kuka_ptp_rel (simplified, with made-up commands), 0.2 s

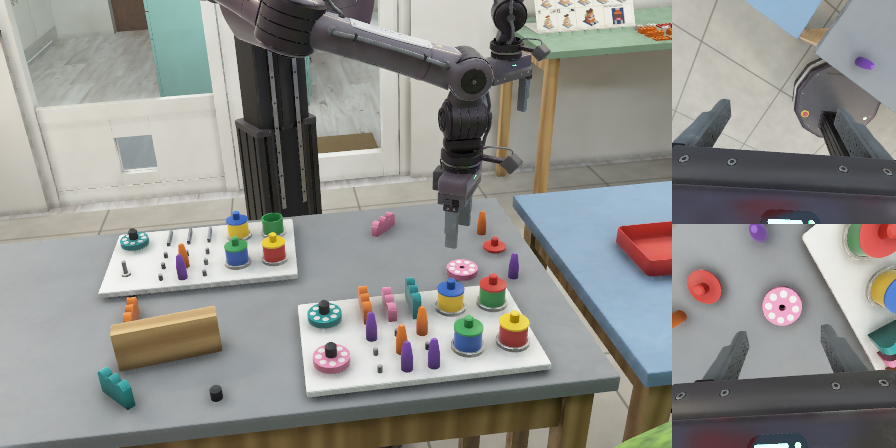R joints 79 1 -106 63 -71 -2 121, 500 20 89, -1 -1 -100, 52 -85 0, 76. L joints -5 104 -22 135 -60 -8 130, 282 351 173, 0 0 -100, 0 -100 0, 110. Torso joints 815. Base. Camera 1279 -733 686, -74 47 -47, 56 83 -5

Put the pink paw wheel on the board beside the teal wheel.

R: PTP_REL {A1 -1.61, A2 -2.73, A3 -1.05, A4 -5.34, A5 1.40, A6 0.71, A7 -2.16}
L: PTP_REL {A1 -0.07, A2 -0.12, A3 0.20, A4 0.11, A5 -0.21, A6 -0.10, A7 0.16}
